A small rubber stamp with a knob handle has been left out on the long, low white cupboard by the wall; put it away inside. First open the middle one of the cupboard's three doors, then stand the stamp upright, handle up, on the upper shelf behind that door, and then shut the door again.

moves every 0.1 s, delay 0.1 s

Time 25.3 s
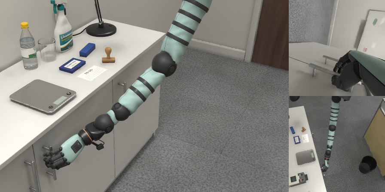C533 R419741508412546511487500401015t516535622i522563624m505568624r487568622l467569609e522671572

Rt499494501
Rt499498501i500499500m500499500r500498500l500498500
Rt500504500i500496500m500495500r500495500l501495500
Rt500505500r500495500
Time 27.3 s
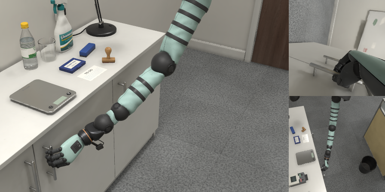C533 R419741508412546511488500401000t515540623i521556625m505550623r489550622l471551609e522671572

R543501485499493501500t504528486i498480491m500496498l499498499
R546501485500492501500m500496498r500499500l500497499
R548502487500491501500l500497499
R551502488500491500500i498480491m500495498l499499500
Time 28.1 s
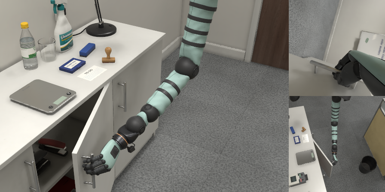C533 R457742499411545490511500401000t514546621i521552625m505550624r489549622l471549609e547682587

R552501502500491500500t505525487i499482492
R552501504500491500500t505525486m500492496
R551501507500491500500
R551501510500490500500t505526486i499482491r500500501
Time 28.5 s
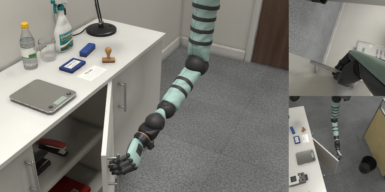C533 R480742499414545478525500403000t514546622i521552625m505550624r489548621l471550609e559684600

R551501512499490500500
R551501514499490500500
R550501517500490500500
R548501519500490500500
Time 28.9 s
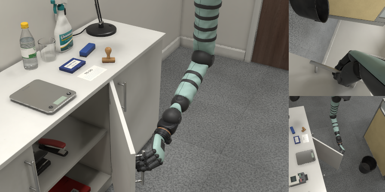C533 R503742504418545465539500408000t514546622i521552625m505550624r489547622l471550609e566683614

R547501522500490500500t506527485
R546501524500490500500
R545501526500489500500
R544501528500488500500
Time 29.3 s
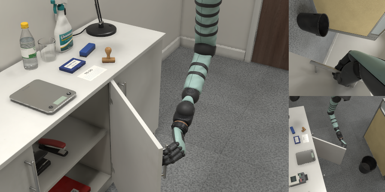C533 R524742513424545453553500415000t514546622i521552625m505550624r489548623l471550609e569679630

R543501530500488499500
R541501532500488499500
R539501533500488500500
R537501535500487500500
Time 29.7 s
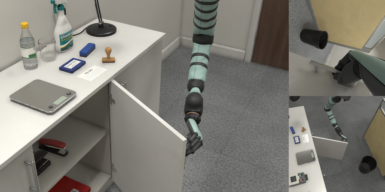C533 R543742527434545439568500427000t514546622i521552625m505550624r489548622l471550609e568673646

R535501537500487500500
R534501539500486500500
R531502539500486500500
R528502538500487500500t505522489i499486494m500494497
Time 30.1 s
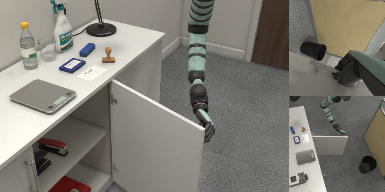C533 R559742543448545427582500442000t514546622i521552625m505550624r489547622l471550609e562665659

R522502532500489500500t502509497i500494498m500498499
R517501526500491500500t500499500i500500499m500501500
R511501517500494500500i500500499r500502500l500501500
R507501510500497500500m500499500r500501500l500501500
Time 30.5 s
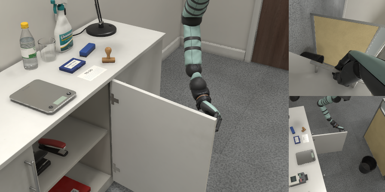C533 R570742557462544419591500457000t514544622i521553625m505551624r489547622l471550609e556658666

R503501504500498499500t499500500i500499500m500501500r500502500l500502500
Rt500497500i500502500m500504500r500505500l499505500
Rt500493500i501506500m500508500r499508500l498509500
Rt500488501i501510500m500511501r498518501l497513501
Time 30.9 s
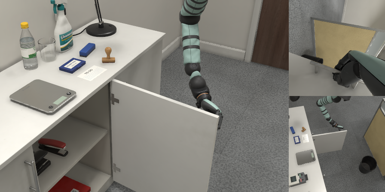C533 R571743560465544418592500461000t514543622i521554625m505552624r489549622l471552609e554657667

Rt500487502i501511501m500512501r499512500
Rt501490502r499508499l498508500
Rr500504499
Ri500501500
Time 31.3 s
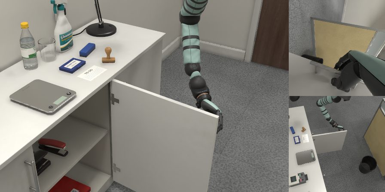C533 R571743560465545418592500461021t514529624i522566626m505565625r488564622l468565609e554657667

hold
R500499501
R501498504t500497500i500503500m500503500r500503500l499504500
R503496508t500493500i501507500m500507500r499507500l499507500
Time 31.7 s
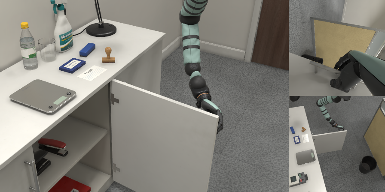C533 R572742560465544418592500461025t515527625i522567626m505567625r487567621l468567609e554657667

R506493515500499500500t500490500i501510500m500510500r499510500l498509500
R508491519t500489500i501511500m500511500r499511500l498510500
R507491517499499499500t500489500i501511500m500511500r499511500l498510500
R506493511t500492500l499505500
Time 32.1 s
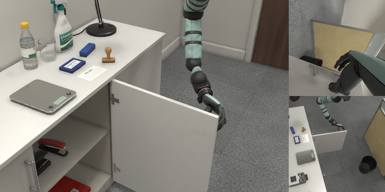C533 R574739567466545417592500461047t515516625i523578626m505578625r486579621l465579609e558653672

Rl499503500
Rl500502500
R500500500t500499500
hold
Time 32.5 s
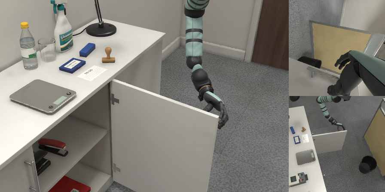C533 R575738569466544417592499462059t515510625i524584626m505584625r486584621l464584609e559651674

hold
hold
B499500498
B495500491
B490501480
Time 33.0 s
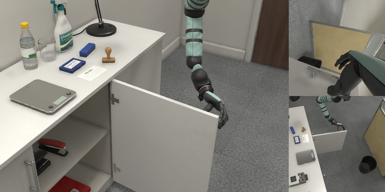C533 R575738569466544417592499461059t515509625i524584626m505584625r486584621l464584609e560651674

B484502468
B478502458
B472502449
B468503441
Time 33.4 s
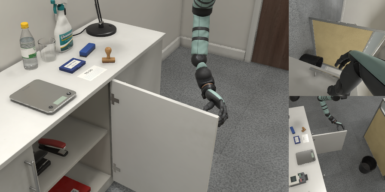C533 R576738574457544421588499452059t515509625i524584626m505584625r486584621l464584609e569651679

B465504434
B463505429
B461506426
B460506424
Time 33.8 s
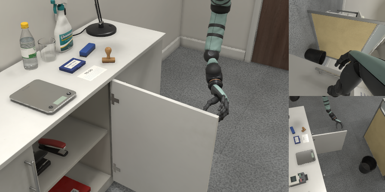C533 R578738585442544432576499435059t515509625i524584626m505584625r486584621l464584609e593651689

B460505424
B460505425
B462505428
B465504433
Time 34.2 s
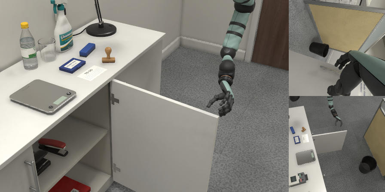C533 R584738596428544447558499419059t515509625i524584626m505584625r486584621l464584609e623651693

B468504439
B472503446
B476502455
B482502465
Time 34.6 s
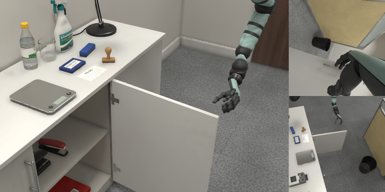C533 R591738604419544461543499410059t515509625i524584626m505584625r486584621l464584609e647651692

B487501476
B493500487
hold
hold
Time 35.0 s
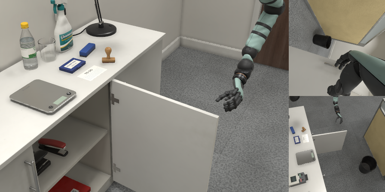C533 R593738606417544466537499407059t515509625i524584626m505584625r486584621l464584609e657651690

hold
hold
hold
hold
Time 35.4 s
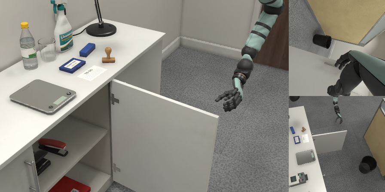C533 R593738606417544466537499407059t515509625i524584626m505584625r486584621l464584609e657651690

R495498500500502500500
R488495500500504501500
R478491500500507502500
R468487501501510502500
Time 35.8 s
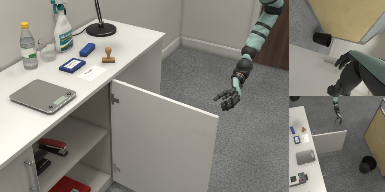C533 R589736606415543470533499406059t515509625i524584626m505584625r486584621l464584609e658651689

R461482501501513502500
R457480502501514503500
R456479503500515503500
R455479504500514502500
